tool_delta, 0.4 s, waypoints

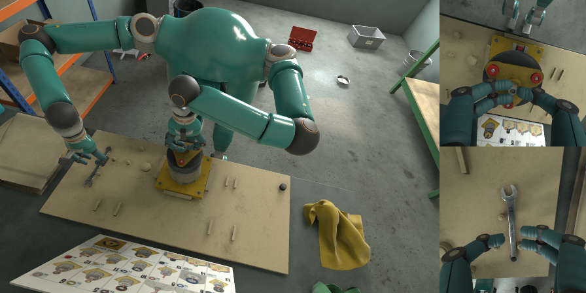R -358 712 406, 1 100 0, -98 1 22, 22, tips 0 -20 130, 12 19 131, -12 19 131. L -41 588 403, 0 100 0, 100 0 -1, 5, tips 0 15 130, 12 -9 131, -12 -7 130. Base. Camera 766, 10 81 58, 99 -12 0

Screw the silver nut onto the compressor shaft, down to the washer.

R500500500500500500501t500499500i500500500m500500500 L501499501499500412508t500502498i500495500m500494500 B500500500
